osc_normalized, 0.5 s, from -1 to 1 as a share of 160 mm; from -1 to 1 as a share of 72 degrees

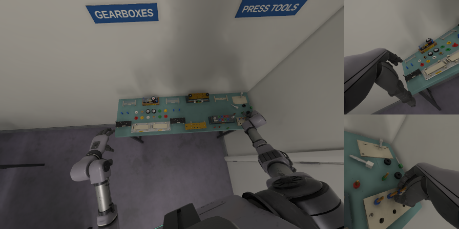R 300 -711 30, 1 -4 -100, 40 -91 4, 21, tips 16 28 125, 22 65 125, 5 64 125, -11 40 66, -27 38 59. L 436 276 231, 21 -9 -97, -94 24 -23, 96, tips 15 12 123, 26 -105 124, 5 -106 125, -16 -106 122, -40 -102 103. Base. Camera 212 -19 933, 34 -13 -93, -35 -94 0

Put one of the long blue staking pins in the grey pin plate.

[0.000, 0.000, 0.000, 0.000, 0.000, 0.000, 0.78, -0.005, 0.046, -0.005, -0.002, -0.031, 0.000, 0.000, -0.039, 0.000, 0.000, 0.000, 0.000, 0.000, 0.000, 0.000, 0.000, 0.000, 0.000, 0.000, 0.000, 0.000, -1.00, 0.000, 0.000, 0.000, 0.000, 0.000, 0.000, 0.000, 0.000, 0.000, 0.000, 0.000, 0.000, 0.000, 0.000, 0.000, 0.000, 0.000, 0.000]
